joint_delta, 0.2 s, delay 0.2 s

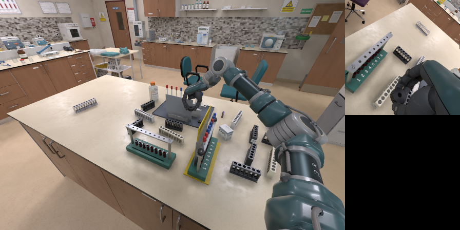R joints 75 66 -53 72 101 -81 -34, 583 -396 297, -3 5 -100, 77 64 0, 19, tips 15 29 124, 23 64 126, 6 61 125, -10 43 56, -22 42 51. Torso joints 899. Base. Head -29 35. Camera 131 -49 656, 71 -39 -58, -48 -88 0

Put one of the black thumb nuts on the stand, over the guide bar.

R470448478517576448317485t502512497i499490497m500498499r500500500l500500500 B500500500 E501499
